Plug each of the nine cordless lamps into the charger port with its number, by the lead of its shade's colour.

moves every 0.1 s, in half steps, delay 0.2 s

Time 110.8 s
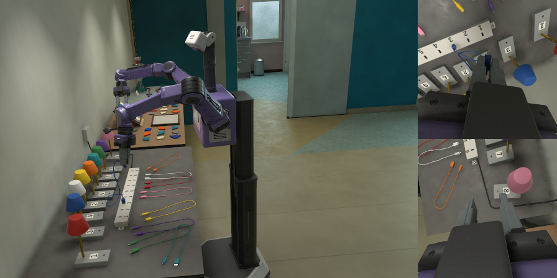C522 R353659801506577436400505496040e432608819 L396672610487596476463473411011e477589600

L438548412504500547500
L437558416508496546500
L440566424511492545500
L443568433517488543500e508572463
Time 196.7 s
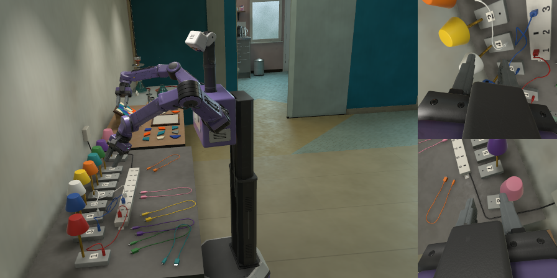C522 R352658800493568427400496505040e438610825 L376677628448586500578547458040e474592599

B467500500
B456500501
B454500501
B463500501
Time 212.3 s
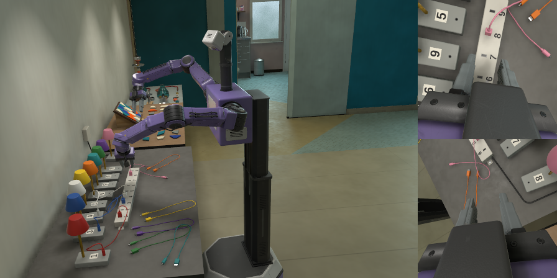C522 R380666789501579439407524529040e460600824 L381705686491583555599502512040e455622626

R544548413520528466500 L550448381496486499500
R546546408520528466500 L551456379497488497500
R549544403520528466500 L550462377499490496500
R553538397519528464500 L550466375499492496500
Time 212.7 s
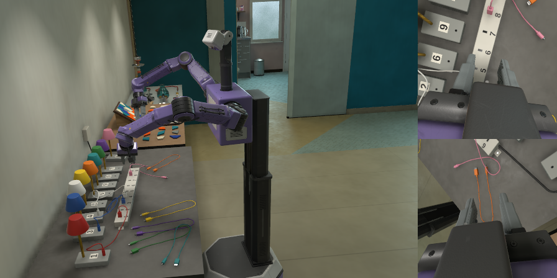C522 R386674776509584447420538547040e457593816 L388693668486585551598505519040e467611613

R556534392519528464500 L548468375501494496500
R558530391519528464500 L547468374501494496500
R558528391519528464500 L547468374
R558526393519528464500 L547468374503496497500
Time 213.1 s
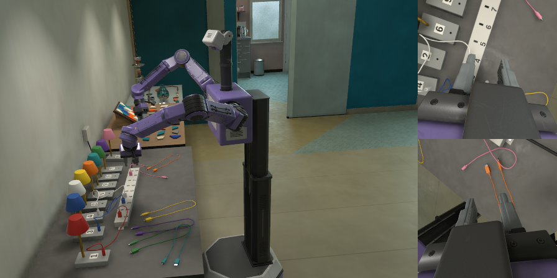C522 R396681757520587456440547565040e451587799 L397687645484585550597503525040e483607599

R557526396519528464500 L547470374504496499500
R554526401519528464500 L545470372506496498500
R553526408519528464500 L543468373506496498500
R549526415517528464500 L541466374508496497500
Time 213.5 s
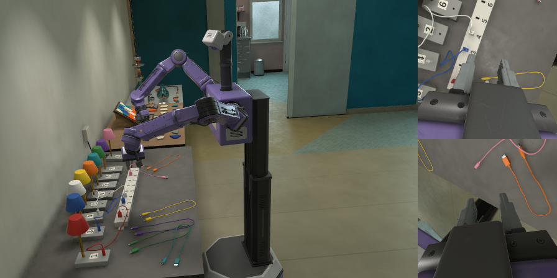C522 R404685741530587461459549577040e448585788 L404682627484585551596502528040e492608593

R545528423517526464500 L541464374509494497500
R540530431517526464500 L539462374511494496500
R536532439519526464500 L539462374511494496500
R532534446519528464500 L536462377511496496500
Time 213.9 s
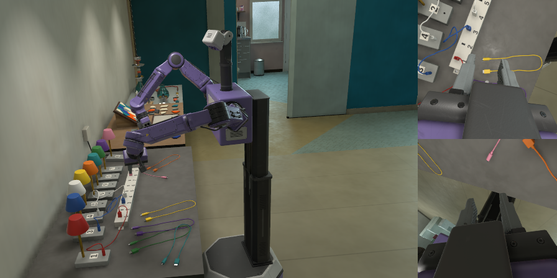C522 R412690727542584465482546587040e444588776 L411677607483582554595500530040e501612588

R529536454519528464500 L535466386512496498500
R523538462521526463500 L526472411510496499500
R520540467521524463500 L520480436
R517546475521524463500 L511488464
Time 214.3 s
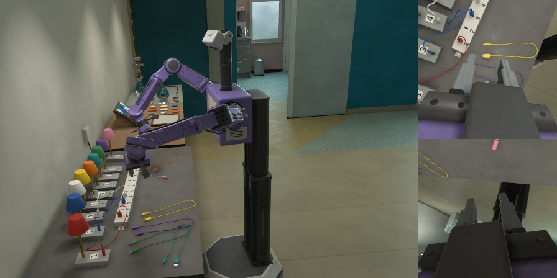C522 R418695717554577466505537593040e439594767 L417670587482579559594496533040e503614587

R516552478521524463500
R513562483523524462500
R512574485524522464500
R509592490520518467500
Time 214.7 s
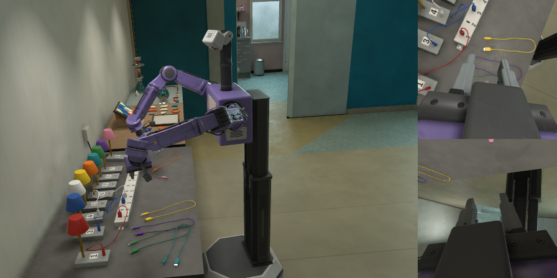C522 R421702712565569467524522594040e434604762 L419668579482577561594495534040e502616587

R506602492519514474500
R505592496511510483500
R503568497506506492500
R502538499
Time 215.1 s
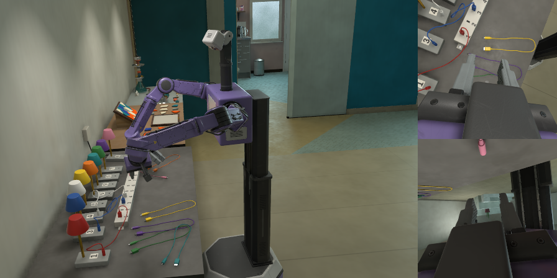C522 R422716710574559468537504593040e429621758 L419668578482577561594495534040e501615587

hold
hold
hold
hold
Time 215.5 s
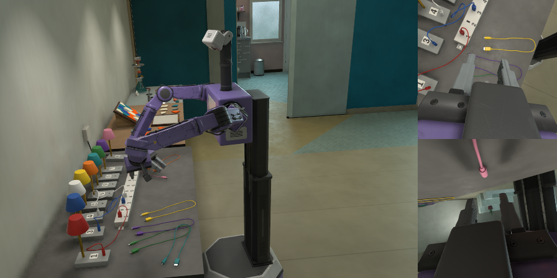C522 R423725710575557467540500592040e427630757 L419668579482577561594495534040e501615587

R504520501500500500486
R508540497e501532485
R511554496
R508552497
